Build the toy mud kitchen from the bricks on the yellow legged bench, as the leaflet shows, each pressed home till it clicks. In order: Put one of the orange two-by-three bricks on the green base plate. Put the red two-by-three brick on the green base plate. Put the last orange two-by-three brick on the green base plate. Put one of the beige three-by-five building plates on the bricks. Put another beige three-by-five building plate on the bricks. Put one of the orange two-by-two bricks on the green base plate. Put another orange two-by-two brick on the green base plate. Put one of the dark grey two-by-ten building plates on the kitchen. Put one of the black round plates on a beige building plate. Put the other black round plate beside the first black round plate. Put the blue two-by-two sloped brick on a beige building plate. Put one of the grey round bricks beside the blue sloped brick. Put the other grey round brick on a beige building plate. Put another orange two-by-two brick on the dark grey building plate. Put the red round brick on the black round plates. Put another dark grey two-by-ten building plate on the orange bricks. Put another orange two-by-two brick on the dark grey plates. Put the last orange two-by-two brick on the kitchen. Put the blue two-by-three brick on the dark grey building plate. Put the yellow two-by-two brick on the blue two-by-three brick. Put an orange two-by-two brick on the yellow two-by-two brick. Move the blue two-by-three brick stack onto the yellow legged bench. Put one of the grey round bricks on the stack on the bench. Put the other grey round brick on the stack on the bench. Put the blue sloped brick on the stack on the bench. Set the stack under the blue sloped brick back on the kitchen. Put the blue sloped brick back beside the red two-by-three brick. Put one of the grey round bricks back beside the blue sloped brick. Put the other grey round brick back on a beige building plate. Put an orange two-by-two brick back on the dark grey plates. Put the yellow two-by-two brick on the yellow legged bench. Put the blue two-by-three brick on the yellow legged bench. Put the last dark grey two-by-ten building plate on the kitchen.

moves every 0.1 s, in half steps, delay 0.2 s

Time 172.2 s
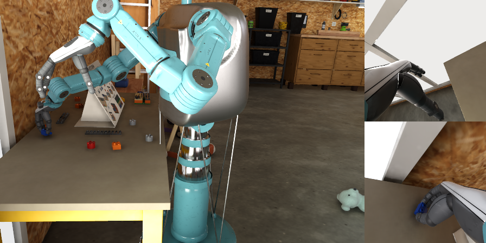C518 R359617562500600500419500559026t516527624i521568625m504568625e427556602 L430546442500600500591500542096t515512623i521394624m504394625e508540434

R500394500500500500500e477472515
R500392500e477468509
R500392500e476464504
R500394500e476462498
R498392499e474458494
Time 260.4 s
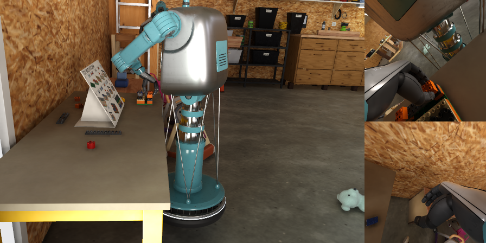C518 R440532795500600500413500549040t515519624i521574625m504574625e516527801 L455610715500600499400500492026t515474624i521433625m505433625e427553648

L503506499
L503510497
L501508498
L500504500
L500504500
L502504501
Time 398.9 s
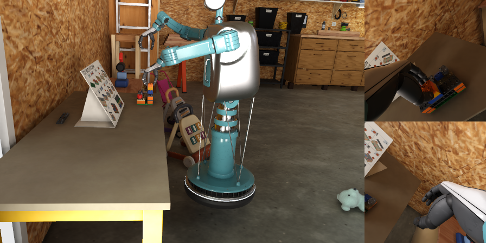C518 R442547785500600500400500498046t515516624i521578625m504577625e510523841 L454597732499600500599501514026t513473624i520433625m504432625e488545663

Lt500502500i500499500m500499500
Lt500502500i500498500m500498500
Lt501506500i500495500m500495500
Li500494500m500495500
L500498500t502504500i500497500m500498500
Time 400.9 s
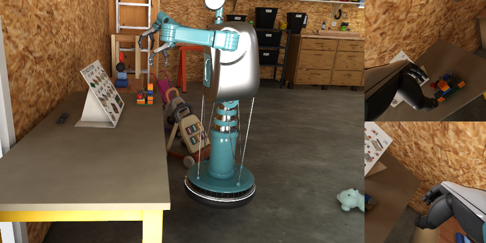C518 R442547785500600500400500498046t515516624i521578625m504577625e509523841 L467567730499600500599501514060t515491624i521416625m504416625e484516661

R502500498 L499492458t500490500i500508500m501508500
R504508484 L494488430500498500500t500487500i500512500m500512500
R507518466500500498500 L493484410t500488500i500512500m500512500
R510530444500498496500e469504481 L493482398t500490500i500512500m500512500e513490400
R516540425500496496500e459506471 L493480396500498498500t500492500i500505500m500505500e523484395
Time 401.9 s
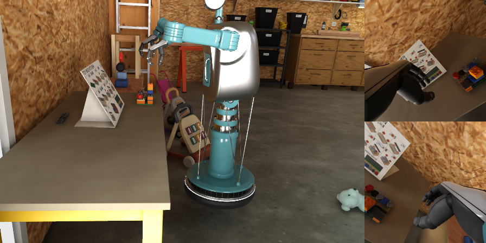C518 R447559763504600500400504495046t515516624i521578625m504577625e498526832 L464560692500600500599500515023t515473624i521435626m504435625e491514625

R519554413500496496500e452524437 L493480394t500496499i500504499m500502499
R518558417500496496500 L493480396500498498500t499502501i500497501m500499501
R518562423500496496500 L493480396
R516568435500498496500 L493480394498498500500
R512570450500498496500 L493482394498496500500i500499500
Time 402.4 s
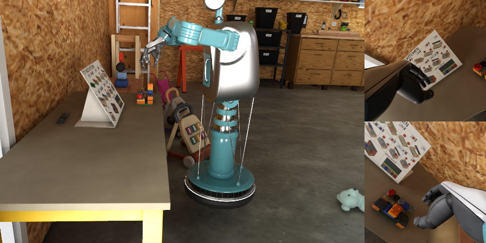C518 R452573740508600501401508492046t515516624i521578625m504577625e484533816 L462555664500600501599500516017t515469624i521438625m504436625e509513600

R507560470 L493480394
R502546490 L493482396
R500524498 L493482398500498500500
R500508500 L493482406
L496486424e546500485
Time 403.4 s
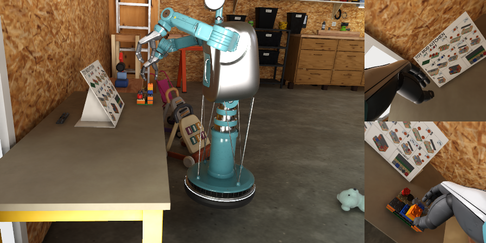C518 R454589731510599501401510491046t515516624i521578625m504577625e481543806 L460547621500600500598500519020t515470624i521436625m504435626e540516582

R500502500
R500510500
R500522500
R500532502500498500500e504508502
R500536502
R500530502
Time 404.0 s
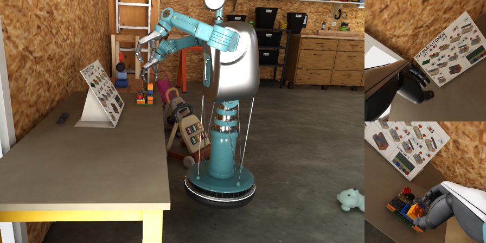C518 R454592731510599501401510491046t515516624i521578625m504577625e482545806 L460547621500600500598500519020t515470624i521436625m504435626e540516582

R502522500
R500510500
hold
hold
Rt500504500i500497500m500497500
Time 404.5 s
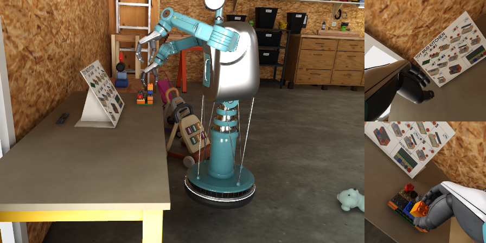C518 R454597731510599501401510490046t515516624i521578625m504577625e483547807 L460547621500600500598500519020t515470624i521436625m504435626e540516582

Rt500509500i500492500m500492500
Rt500513500i500488500m500488500
Rt500512500i500488500m500488500
Rt500502500i500499500m500499500
Rt501513496i499494498m500498498
Rt503524491i499487495m500495496
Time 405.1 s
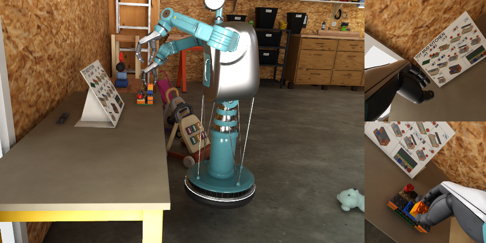C518 R454597731510599501401510490028t515524625i521568626m504568626e483547807 L460547621500600500598500519020t515470624i521436625m504435626e540516582

Rt503528489i499483494m501491496
Rt503526491
Rt503527490i499481494m500489497
Rm500489497
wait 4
R500498500
R500496500
R500494500
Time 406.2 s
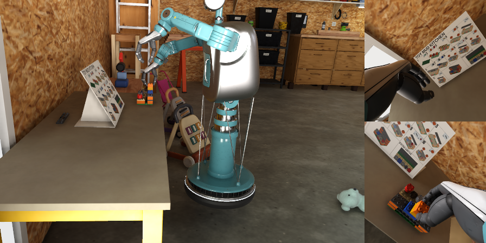C518 R454597731510599501401510490026t515527624i521568625m504568625e483547807 L460547621500600500598500519020t515470624i521436625m504435626e540516582

R500492500
R500490500
R500490500
R500490500
R500490500
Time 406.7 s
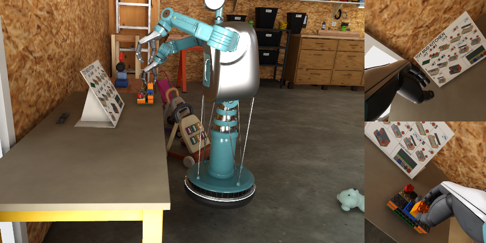C518 R454596731511599501401511490026t515527624i520568625m504568625e483546807 L460547621500600500598500519020t515470624i521436625m504435626e540516582

hold
hold
Rt502527491
hold
hold
hold
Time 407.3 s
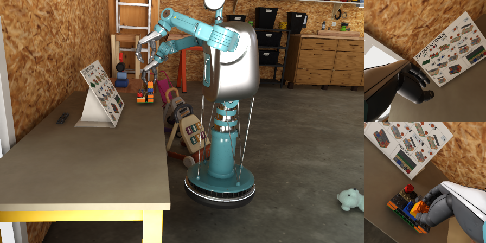C518 R454595731510599501401511490026t515527624i520568625m504568625e482546807 L460547621500600500598500519020t515470624i521436625m504435626e540516582

R500490500
R500482500
R498474498500500496500
R498468500502500492500
R496464500502500488500
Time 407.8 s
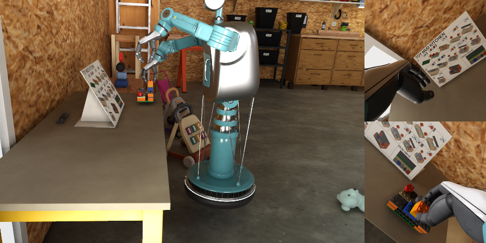C518 R454592731511599501401511490026t515527624i520568625m504568625e482545807 L460547621500600500598500519020t515470624i521436625m504435626e540516582

R498462500502500484500
R498464498501500482500
R496464498501500482500
R496472500502500484500e490476490
R498478500502500490500
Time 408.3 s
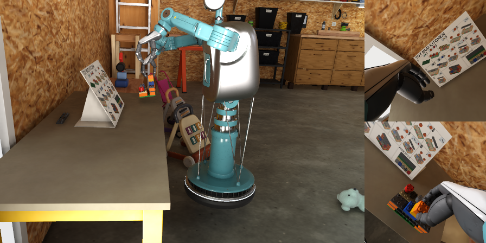C518 R454583731524597502403524490026t515527624i520568625m504568625e480540805 L460547621500600500598500519020t515470624i521436625m504435626e540516582

R500488500502500494500
hold
hold
hold
Rt501527490i500481494
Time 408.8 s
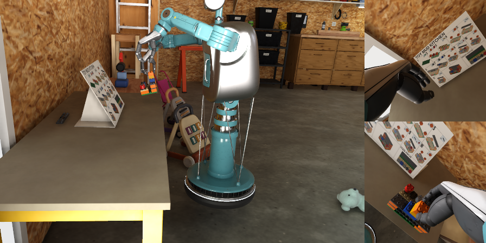C518 R454579731531595503406531491026t515527624i520568625m504568625e478537803 L460547621500600500598500519020t515470624i521436625m504435626e540516582

hold
hold
hold
hold
hold
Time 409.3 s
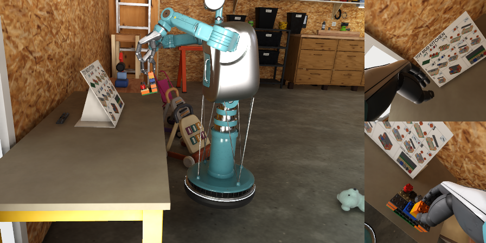C518 R454579731531595503405531491026t514527624i521568625m504569625e478537803 L460547621500600500598500519020t515470624i521436625m504435626e540516582

hold
B499500499
B493499498
B483497496
B473494493
B463492490
B455491488
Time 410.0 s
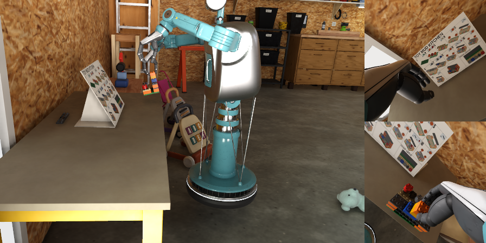C518 R459580734531595503405532492026t514527624i521568625m504569625e482537805 L463547623500600500598500518020t515470624i521436625m504435626e542517583

B448490486
Rt503527490m500488495 B443488484
B438487483
B435487482
B434487482
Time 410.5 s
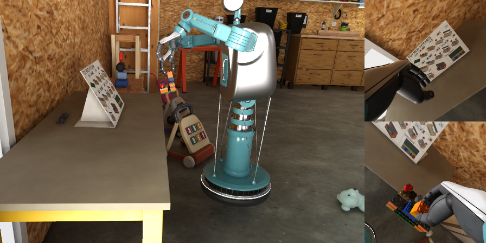C518 R486579748531595501405531497026t514527624i521568625m504569625e511537817 L485547638500600500599500513020t515470624i521436625m504435626e561516593

B435487482
B437488483
B440488484
B445489485
B451490486
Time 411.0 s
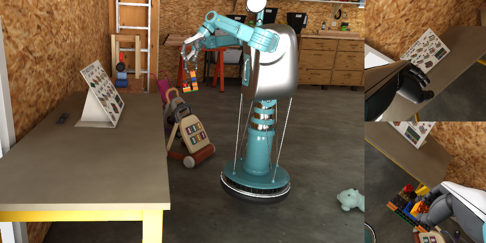C518 R524579764531595499405531503026t514527624i521568625m504568625e553537831 L515547654500600500600500506020t515470624i521436625m504435626e587516604

B458492488
B467493491
B476495494
B486497496
Rt504527490
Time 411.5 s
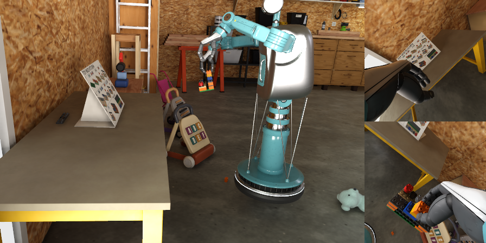C518 R549579773531595498405531507026t514527624i521568625m504568625e583537840 L535547664500600500600500502020t515470624i521436625m504435626e606516611

hold
hold
hold
hold
hold
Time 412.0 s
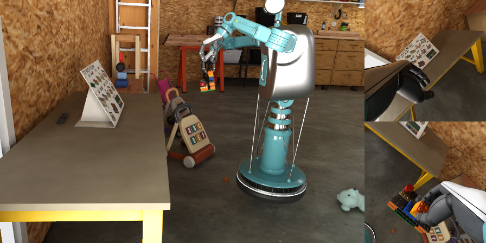C518 R551580774531595498405531508026t515527624i521568625m504568625e587537841 L536547665500600500600500501020t515470624i521436625m504435626e609517612

hold
R503508505
R504518511500502500500
R508532517
R510540520500502502500
R512552528500504502500
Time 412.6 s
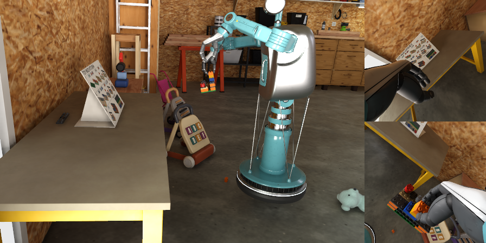C518 R552582776531595497405531508026t515527624i521568625m504568625e588538842 L537547665500600500600500501020t515470624i521436625m504435626e609516612

R513560534500506502500
R516570537500506502500
R517574539500506502500
R519576541500506502500
R519576541501506504500e539520529
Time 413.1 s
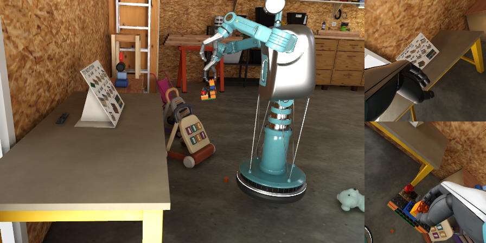C518 R555598784530595496405530512026t515527624i521568625m504568625e595544848 L537547665500600500600500501020t515470624i521436625m504435626e609516612

R517574539499506504500
R517574539
R519576541500506502500
R519576541500506502500
R517576541500506502500
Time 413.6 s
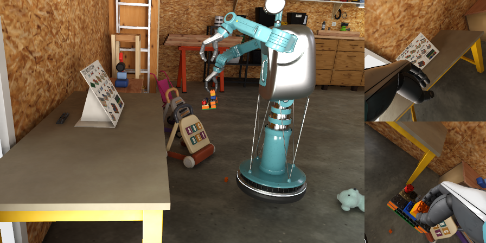C518 R560618795528596495405528517026t515527624i521568625m504568625e606551855 L537547665500600500600500501020t515470624i521436625m504435626e609517612

R517574541501506504500
R517574541501506504500e526516507
R517574541500506502500e524516505
R516570537500506502500e521518502
R515564534500506502500e518518500
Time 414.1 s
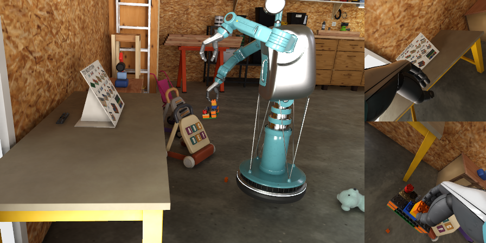C518 R564639805525597494406526522026t515527624i521568625m504568625e614557858 L537547665500600500600500501020t515470624i521436625m504435626e609516612

R512550528e514514499
R511542522500502502500t502527490e512512498
R507530515500502502500
R506520509500502502500
R501510506
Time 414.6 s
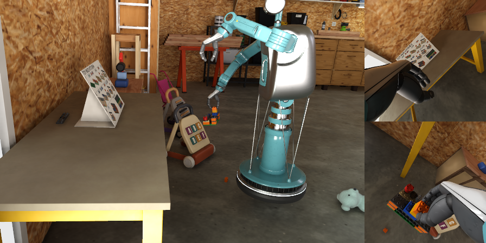C518 R568654813524597493407525526026t515527624i521568625m504568625e619561858 L537547665500600500600500501020t515470624i521436625m504435626e609516612

hold
hold
hold
hold
hold
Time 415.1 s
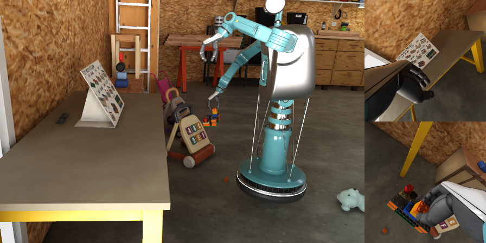C518 R568656814523597493407524526026t515527624i521568625m504568625e620562857 L537547665500600500600500501020t515470624i521436625m504435626e609516612

R498498500
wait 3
R500502500 L500502500
R502510500e508520500 L500510500e496518501
R502520500e516538501 L498522500e492538500
R500530500e517550503 L498536500500500498500e488550501
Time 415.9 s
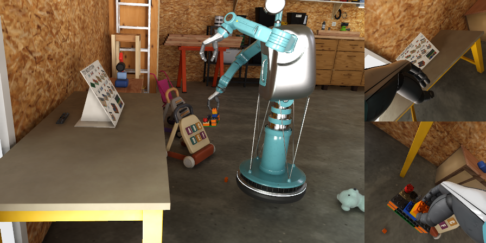C518 R568656814523597493407524526026t515527624i521568625m504568625e619562857 L537547665500600500600500501020t515470624i521436625m504435626e609516612

R498538500500500500500e513556501 L498542500e489554498
R502550500e512562499 L500550500e491558498
R502554500e512562498 L500554498e493560497
R500548500500500500500e508556498 L500548498e493554497
R500540500t501527491e506552501 L498544500e491548498
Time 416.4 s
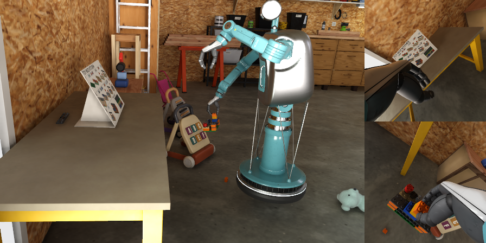C518 R568667814524597493407525526026t515527624i521568625m504568625e623575857 L536558665501600500600499501020t515470624i521436625m504435626e607529612

R500540500e505550503 L500542500e491548498
R500542500e505550503 L500544500e491550498
R500540500e503548503 L500540500e491548498
R500540500e503548504 L500542500e491546498
R500540500e503548504 L500540500e491546498
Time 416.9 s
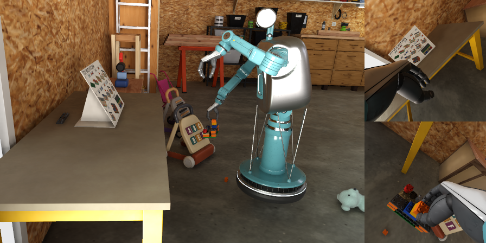C518 R568678814524597493407525526026t514527624i521567625m504568625e625589857 L536570665501600500600499501020t515470624i521436625m504435626e605543611

R500542500e502550502 L500542500500500498500e491546498
R500542500e504550501 L500544500e493546497
R500540500500500500500e502548502 L500542500e493546497
R500540500e502548502 L500540500e495544497
R500540500e502548502 L500540500e495544497
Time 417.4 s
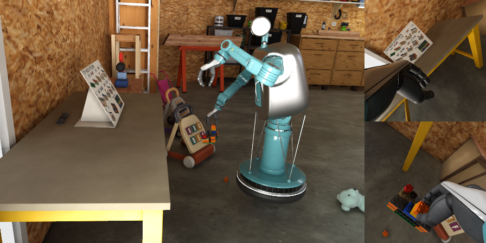C518 R568690814524597493407525527026t514527624i521567625m504568625e626602858 L536582665501600500600499501020t515470624i521436625m504435626e603555610

R500540500e502548502 L500540500e495544497
R500540500e504548501 L500542500e497544496
R500540500t503528490m501489496e504548501 L500542500e497542496
R500540500e506548499 L502540500e497542496
R500540500e508548498 L502538500e499540496
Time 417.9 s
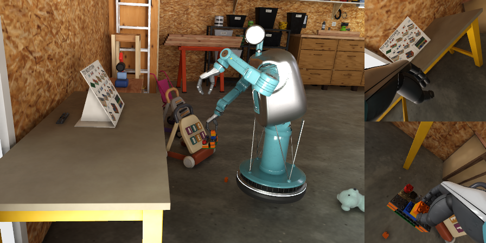C518 R569701814525597493407525527026t514527624i521567625m504568625e626615858 L536593665501600500600499501020t515470624i521436625m504435626e601567609

R498536498e510548498 L502538500500500502500e499538496
R498530498500500502500e510546500 L500530500e497538497
R498520500e510538500 L502522500e496532499
R498510500e513526495 Le498518498
Re511512494
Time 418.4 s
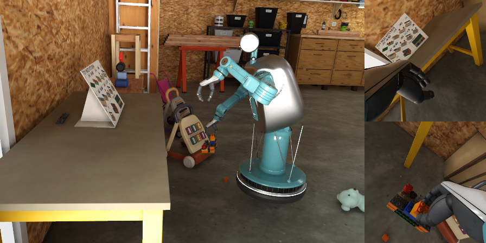C518 R568710814524597493407525526026t514527624i521567625m504568625e628628858 L536602665500600500600500501020t515470624i521436625m504435626e601577608

Rt504528490 L502500500
hold
hold
hold
hold
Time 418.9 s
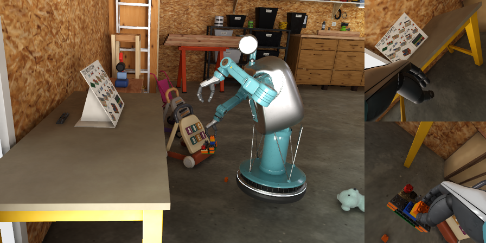C518 R568711814524597493407525527026t514527624i521567625m504568625e630631857 L537602665500600500600500501020t515470624i521436625m504435626e600579608

hold
hold
R504508501500500502500
R509518502
R515528501500502502500
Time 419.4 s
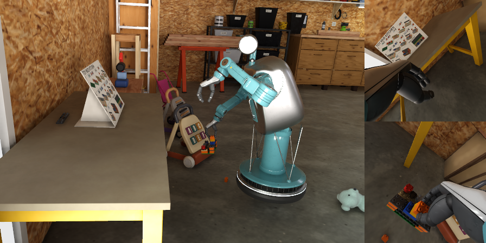C518 R568711814523597493407524527026t514527624i521567625m504568625e630631857 L537602665500600500600500501020t515470624i521436625m504435626e600579608

R518536500501504504500
R523546501501504504500
R525554503501502506500
R527558502501502506500
R529558504501504506500
